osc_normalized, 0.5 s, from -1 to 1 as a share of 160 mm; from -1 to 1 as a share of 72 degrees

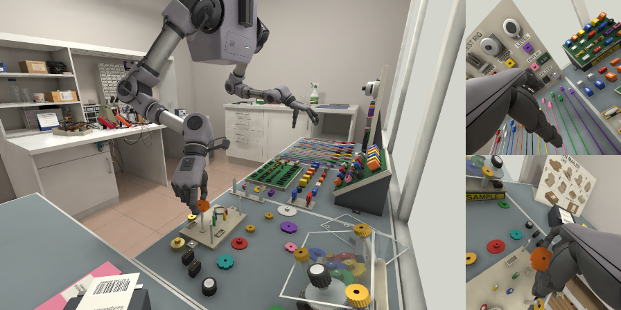R 236 -469 85, 9 3 -100, 35 -94 0, 30, tips 14 16 109, 24 77 111, 5 45 62, -12 43 56, -28 40 51. L 290 320 189, 24 0 -97, -97 0 -24, 96, tips 15 12 123, 26 -105 124, 5 -106 125, -16 -106 122, -40 -102 103. Base. Camera 576 -824 391, -52 80 -31, 84 54 -1

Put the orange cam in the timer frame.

[0.011, 0.015, -0.020, -0.003, 0.006, 0.000, 0.69, 0.000, 0.000, 0.000, 0.000, 0.000, 0.000, 0.000, 0.000, 0.000, 0.000, 0.000, 0.000, 0.000, 0.000, 0.000, 0.000, 0.000, 0.000, 0.000, 0.000, 0.000, -1.00, 0.000, 0.000, 0.000, 0.000, 0.000, 0.000, 0.000, 0.000, 0.000, 0.000, 0.000, 0.000, 0.000, 0.000, 0.000, 0.000, 0.000, 0.000]
